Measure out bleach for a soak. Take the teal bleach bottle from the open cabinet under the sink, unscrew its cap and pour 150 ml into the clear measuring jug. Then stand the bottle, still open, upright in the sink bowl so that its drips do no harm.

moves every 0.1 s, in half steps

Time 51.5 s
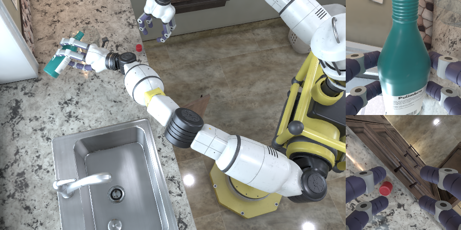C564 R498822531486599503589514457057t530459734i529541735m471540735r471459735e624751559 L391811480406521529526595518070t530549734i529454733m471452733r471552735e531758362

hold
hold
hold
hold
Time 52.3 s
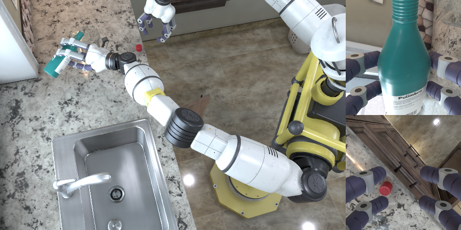C564 R498822531486599503589514457057t530459734i529541735m471540735r471459735e624751559 L391811480406521529526595519070t530549734i529454733m471452733r471552735e531758362

hold
hold
L494496503495500505500
L489496507491500507500
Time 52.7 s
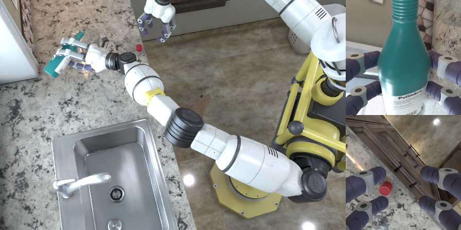C564 R498822531486599503589514457057t530459734i529541735m471540735r471459735e624751559 L390811480406520528526595518070t530549734i529454733m471452733r471552735e531758362

L485498510489500507500
L487496510489500507500
L491494507489500509500
L495494505489500509500
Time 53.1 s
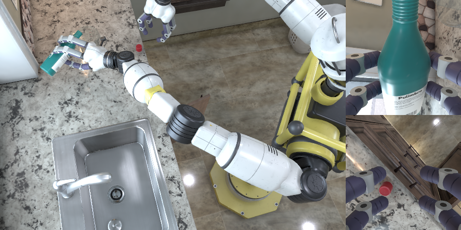C564 R498822531486599503589514457057t530459734i529541735m471540735r471459735e624751559 L387811482405518527521597511070t530549734i529454733m471452733r471552735e533761368

L496492502489500509500
L500490502489500509500
L502490500489498509500
L502490500491498507500
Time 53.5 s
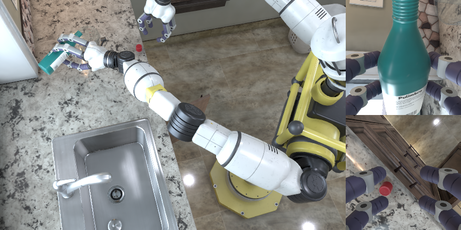C564 R498822531486599503589514457057t530459734i529541735m471540735r471459735e624751559 L387810482404514526516599504070t530550734i529454733m471452733r471552735e534762370

L500492500493500505500
hold
hold
hold
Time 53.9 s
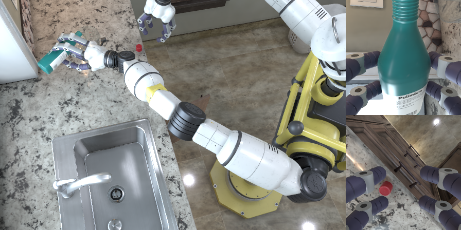C564 R498822531486599503589514457057t530459734i529541735m471540735r471459735e624751559 L386809482404513526514599501070t530550734i529454733m471452733r471552735e534762371

hold
hold
hold
hold
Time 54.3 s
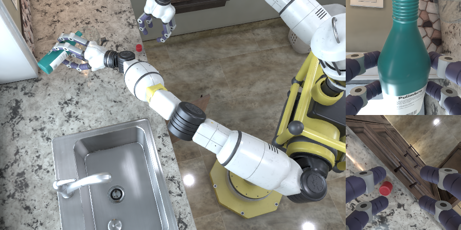C564 R498822531486599503589514457057t530459734i529541735m471540735r471459735e624751559 L386809482404513526514599501070t530550734i529454733m471452733r471552735e534762371

hold
hold
hold
hold
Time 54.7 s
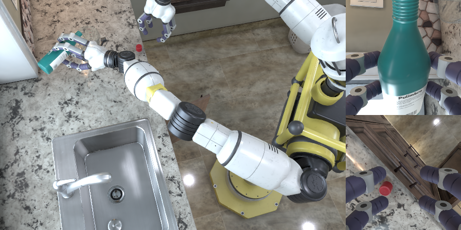C564 R498822531486599503589514457057t530459734i529541735m471540735r471459735e624751559 L386809482404513526514599501070t530550734i529454733m471452733r471552735e534762371

hold
L502496500498500502500
L502494500497500504500
L500494500495500505500
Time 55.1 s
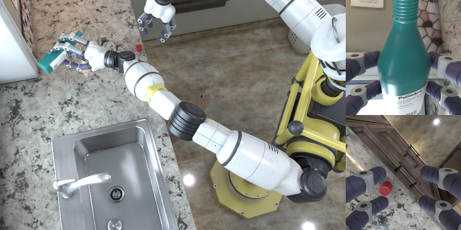C564 R498822531486599503589514457057t530459734i529541735m471540735r471459735e624751559 L387809482404513526514599501070t530550734i529454733m471452733r471552735e534762371

L500494500495500505500
hold
hold
hold
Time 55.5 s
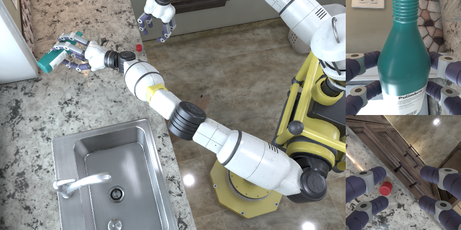C564 R498822531486599503589514457057t530459734i529541735m471540735r471459735e624751559 L386809482404512525512599498070t530550734i529454733m471452733r471552735e534762371

hold
hold
hold
hold
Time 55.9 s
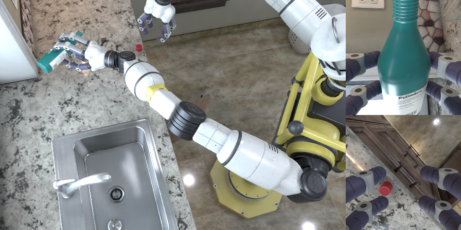C564 R498822531486599503589514457057t530459734i529541735m471540735r471459735e624751559 L386809483404512525512599498070t530550734i529454733m471452733r471552735e534762371

hold
hold
hold
L502496500496500502500
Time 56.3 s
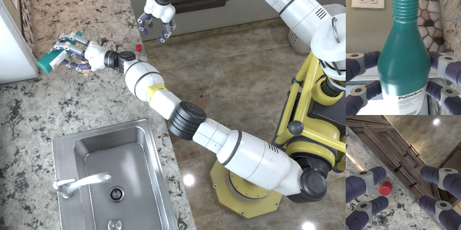C564 R498822531486599503589514457057t530459734i529541735m471540735r471459735e624751559 L386809483404512525512599498070t530550734i529454733m471452733r471552735e534762371

L502494500495500505500
L502492500493500505500
hold
L500494502496500502500
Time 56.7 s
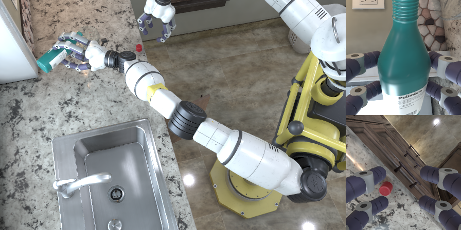C564 R498822531486599503589514457057t530459734i529541735m471540735r471459735e624751559 L387808482404511525509599495070t530549734i529454733m471452733r471552735e534762372

hold
hold
hold
hold
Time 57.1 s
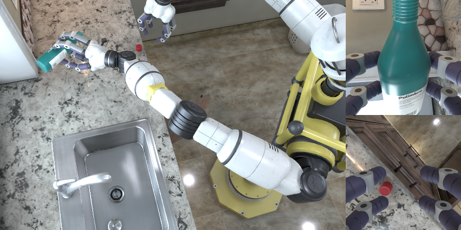C564 R498822531486599503589514457057t530459734i529541735m471540735r471459735e624751559 L386808483404510525509599494070t530549734i529454733m471452733r471552735e535762372

L502498500
hold
hold
hold
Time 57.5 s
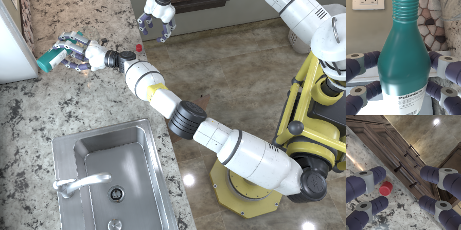C564 R498822531486599503589514457057t530459734i529541735m471540735r471459735e624751559 L387808483404510525509599494070t530549734i529454733m471452733r471552735e535762372

hold
hold
hold
hold
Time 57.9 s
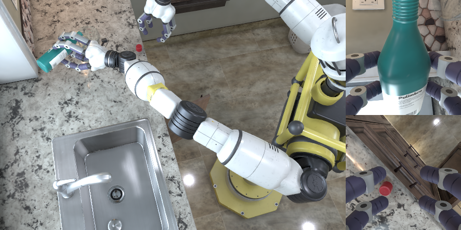C564 R498822531486599503589514457057t530459734i529541735m471540735r471459735e624751559 L387808483404510525509599494070t530549734i529454733m471452733r471552735e535762372

L500500498504500498500
L500504498509500493500
L500508498515500490500
L500510500519500488500
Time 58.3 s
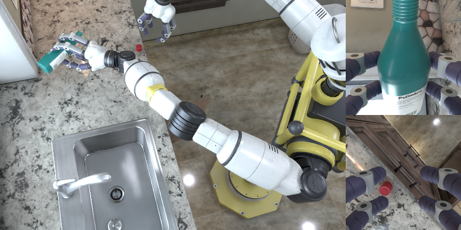C564 R498822531486599503589514457057t530459734i529541735m471540735r471459735e624751559 L387809483404513526514599501070t530549734i529454733m471451733r471552735e534762371

L500510500520500485500
L500510500520500485500
L502508500515500488500
L502506502509500493500
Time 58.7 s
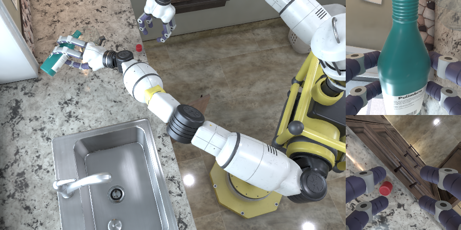C564 R498822531486599503589514457057t530459734i529541735m471540735r471459735e624751559 L387812483406520527525596516070t530549734i529454733m471452733r471552735e532763368

L502502502506502497500
hold
hold
hold
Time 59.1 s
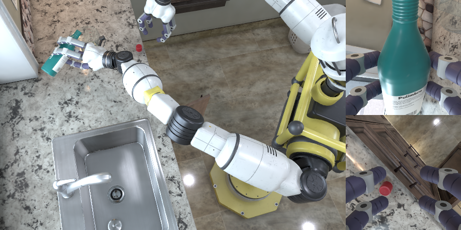C564 R498822531486599503589514457057t530459734i529541735m471540735r471459735e624751559 L387813483407521529527594519070t530549734i529454733m471452733r471552735e532763367

hold
hold
hold
hold
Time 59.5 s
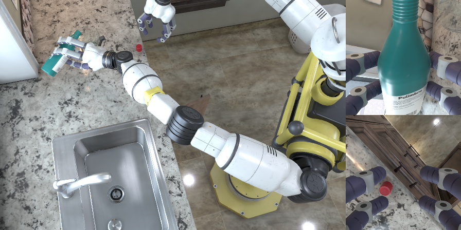C564 R498822531486599503589514457057t530459734i529541735m471540735r471459735e624751559 L387813483407521529527595519070t530549734i529454733m471452733r471552735e532763367

hold
hold
hold
hold
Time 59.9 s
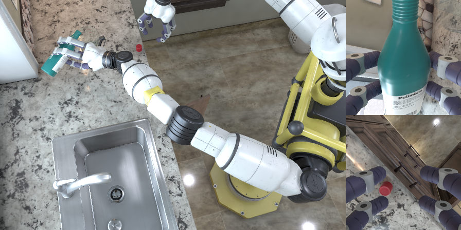C564 R498822531486599503589514457057t530459734i529541735m471540735r471459735e624751559 L387813483407521529527595519070t530549734i529454733m471452733r471552735e532763367

hold
hold
hold
hold
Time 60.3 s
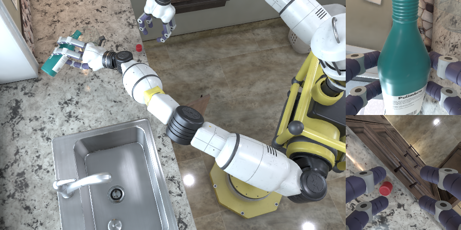C564 R498822531486599503589514457057t530459734i529541735m471540735r471459735e624751559 L387813483407521529527595519070t530549734i529454733m471452733r471552735e532763367

hold
hold
hold
hold
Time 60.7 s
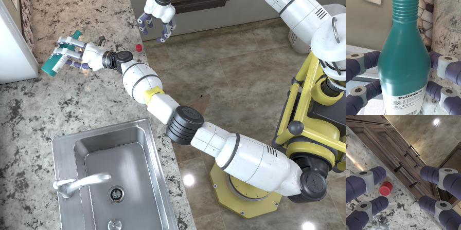C564 R498822531486599503589514457057t530459734i529541735m471540735r471459735e624751559 L387813483407521529527595519070t530549734i529454733m471452733r471552735e532763367

hold
hold
hold
hold
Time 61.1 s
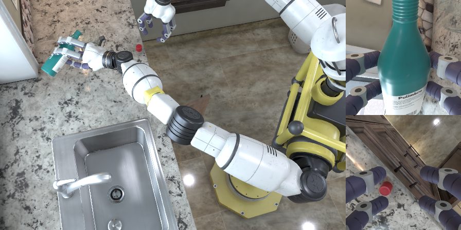C564 R498822531486599503589514457057t530459734i529541735m471540735r471459735e624751559 L387813483407521529527595519070t530549734i529454733m471452733r471552735e532763367

hold
hold
hold
hold
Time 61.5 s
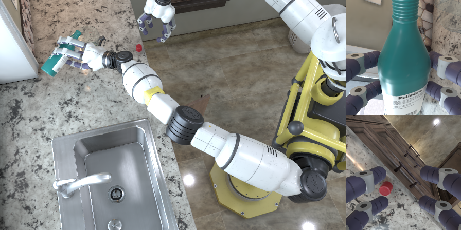C564 R498822531486599503589514457057t530459734i529541735m471540735r471459735e624751559 L387813483407521529527595519070t530549734i529454733m471452733r471552735e532763367

hold
hold
hold
hold
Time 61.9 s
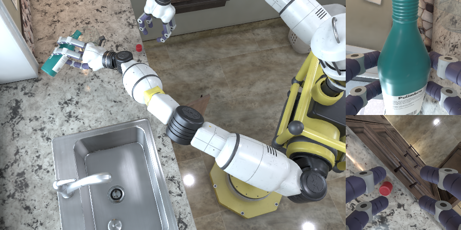C564 R498822531486599503589514457057t530459734i529541735m471540735r471459735e624751559 L387813483407521529527595519070t530549734i529454733m471452733r471552735e532763367

hold
hold
hold
hold
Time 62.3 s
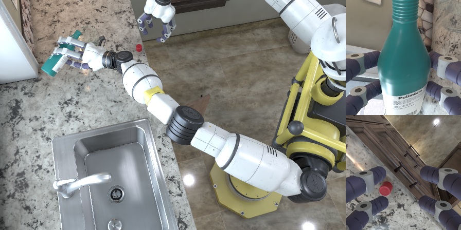C564 R498822531486599503589514457057t530459734i529541735m471540735r471459735e624751559 L387813483407521529527595519070t530549734i529454733m471452733r471552735e532763367

hold
hold
hold
hold
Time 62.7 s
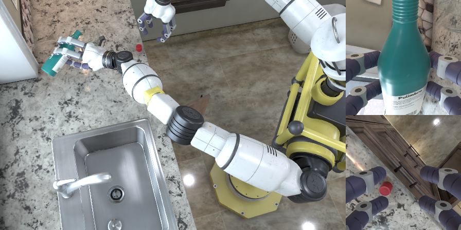C564 R498822531486599503589514457057t530459734i529541735m471540735r471459735e624751559 L387813483407521529527595519070t530549734i529454733m471452733r471552735e532763367

hold
hold
hold
hold
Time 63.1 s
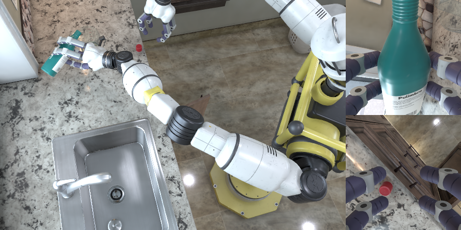C564 R498822531486599503589514457057t530459734i529541735m471540735r471459735e624751559 L387813483407521529527595519070t530549734i529454733m471452733r471552735e532763367

hold
hold
hold
hold
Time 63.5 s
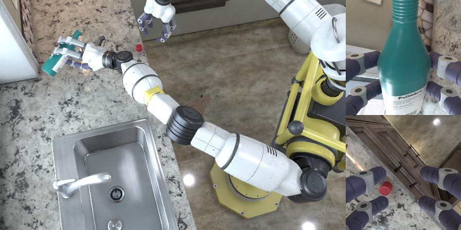C564 R498822531486599503589514457057t530459734i529541735m471540735r471459735e624751559 L387813483407521529527595519070t530549734i529454733m471452733r471552735e532763367

hold
hold
hold
hold
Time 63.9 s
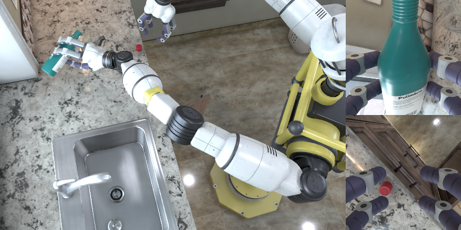C564 R498822531486599503589514457057t530459734i529541735m471540735r471459735e624751559 L387813483407521529527595519070t530549734i529454733m471452733r471552735e532763367

hold
hold
hold
hold
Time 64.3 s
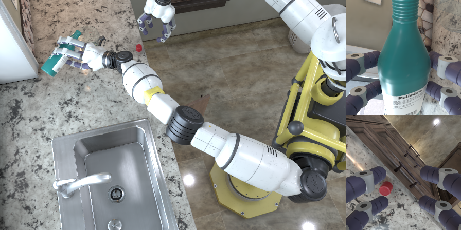C564 R498822531486599503589514457057t530459734i529541735m471540735r471459735e624751559 L387813483407521529527595519070t530549734i529454733m471452733r471552735e532763367

hold
hold
hold
hold
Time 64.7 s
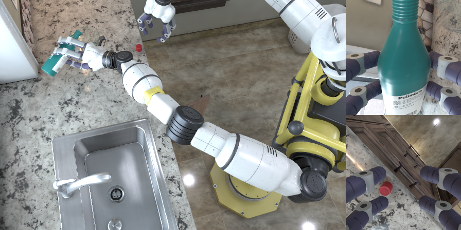C564 R498822531486599503589514457057t530459734i529541735m471540735r471459735e624751559 L387813483407521529527595519070t530549734i529454733m471452733r471552735e532763367

hold
hold
hold
hold
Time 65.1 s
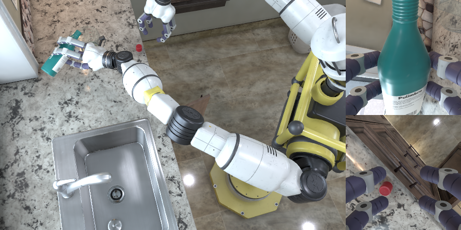C564 R498822531486599503589514457057t530459734i529541735m471540735r471459735e624751559 L387813483407521529527595519070t530549734i529454733m471452733r471552735e532763367

hold
hold
hold
hold
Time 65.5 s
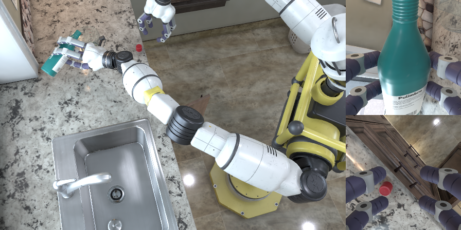C564 R498822531486599503589514457057t530459734i529541735m471540735r471459735e624751559 L387813483407521529527595519070t530549734i529454733m471452733r471552735e532763367

hold
hold
hold
hold
